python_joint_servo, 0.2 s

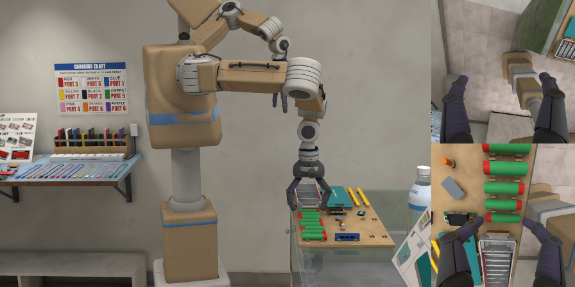R joints 93 39 -121 108 -62 -7 -8, 343 -286 37, 0 0 -100, -97 24 0, 72, tips 0 -44 146, 0 44 146. L joints 132 21 -126 102 -64 34 -104, 396 218 267, 0 0 -100, 0 -100 0, 126, tips 0 75 146, 0 -74 147. Torso joints 730. Base. Camera -163 -1765 580, 15 97 -22, 99 -16 -3
right.servo_j([1.621, 0.672, -2.107, 1.893, -1.079, -0.121, -0.148])
right.gripper.move(0.072)
right.move_thumb(0.000, -0.044, 0.146)
right.move_index(0.000, 0.044, 0.146)
left.servo_j([2.308, 0.367, -2.204, 1.776, -1.111, 0.597, -1.813])
left.gripper.move(0.126)
left.move_thumb(0.000, 0.075, 0.146)
left.move_index(0.000, -0.074, 0.147)
torso.move(0.730)
base.move(0.000, 0.000, 0.000)

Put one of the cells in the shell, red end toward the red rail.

right.servo_j([1.606, 0.676, -2.111, 1.889, -1.066, -0.138, -0.153])
right.move_thumb(0.000, -0.045, 0.146)
left.servo_j([2.308, 0.367, -2.204, 1.777, -1.111, 0.597, -1.812])
base.move(0.000, 0.000, 0.001)
